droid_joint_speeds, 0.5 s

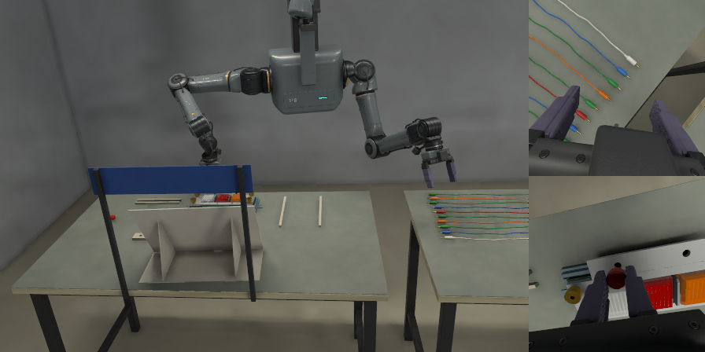R joints 88 107 -120 131 -64 -20 119, 193 -458 84, 0 -1 -100, 17 99 -1, 25. L joints 19 6 21 105 -6 -99 4, 553 435 187, 39 15 -91, 34 -94 0, 94. Torso joints 465. Base. Camera 2117 -220 958, -91 0 -40, 3 100 -7

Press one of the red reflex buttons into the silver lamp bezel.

[-0.04, -0.05, -0.08, -0.03, 0.12, -0.05, -0.03, 0.84, 0.00, 0.00, 0.00, 0.00, 0.00, 0.00, 0.00, 0.00, 0.000, 0.000, 0.000, 0.000]
